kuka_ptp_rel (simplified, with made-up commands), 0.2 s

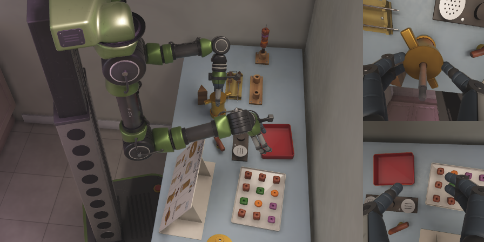R joints 2 -5 105 -142 70 -96, 554 -180 944, 49 -8 -87, -17 -99 0, 74, tips 0 -46 145, 12 45 147, -12 45 146. L joints -3 1 93 39 -101 82, 452 137 875, 0 2 -100, -27 -96 -2, 61, tips 0 40 145, 12 -38 146, -12 -39 146. Torso joints 750. Base. Camera 88 -1247 2409, 9 64 -76, 98 -18 -3

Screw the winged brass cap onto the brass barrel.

R: PTP_REL {A1 0.00, A2 0.14, A3 -0.24, A4 0.01, A5 -0.04, A6 -0.03}
R: GRIP(74.4)
L: PTP_REL {A1 -0.66, A2 -3.99, A3 4.00, A4 -2.61, A5 15.03, A6 19.00}
L: GRIP(45.5)
